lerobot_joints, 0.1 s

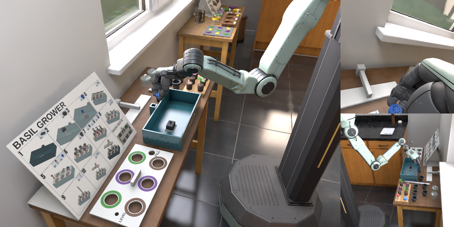R joints -22 16 106 -42 -98 73, 641 76 121, 27 1 -96, 47 -88 12, 13, tips 20 38 148, 32 69 150, 8 71 149, -13 52 67. Torso joints 643. Base. Camera 539 1018 730, 5 -80 -60, -100 -5 -1
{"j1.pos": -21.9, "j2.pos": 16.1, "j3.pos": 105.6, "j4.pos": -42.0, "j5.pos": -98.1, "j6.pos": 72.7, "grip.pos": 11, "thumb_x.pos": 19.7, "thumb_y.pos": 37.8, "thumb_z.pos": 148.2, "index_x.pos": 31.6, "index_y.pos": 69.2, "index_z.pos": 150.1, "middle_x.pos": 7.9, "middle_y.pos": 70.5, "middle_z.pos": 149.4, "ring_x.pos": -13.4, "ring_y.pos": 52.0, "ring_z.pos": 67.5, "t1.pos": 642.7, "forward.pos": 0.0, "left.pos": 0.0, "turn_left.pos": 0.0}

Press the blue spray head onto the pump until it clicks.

{"j1.pos": -27.8, "j2.pos": 14.6, "j3.pos": 108.4, "j4.pos": -42.9, "j5.pos": -101.3, "j6.pos": 73.7, "grip.pos": 0, "thumb_x.pos": 22.7, "thumb_y.pos": 66.4, "thumb_z.pos": 137.3, "index_x.pos": 27.5, "index_y.pos": 53.6, "index_z.pos": 144.0, "middle_x.pos": 6.9, "middle_y.pos": 56.7, "middle_z.pos": 142.6, "ring_x.pos": -13.4, "ring_y.pos": 51.4, "ring_z.pos": 67.6, "t1.pos": 642.7, "forward.pos": 0.0, "left.pos": 0.0, "turn_left.pos": 0.0}
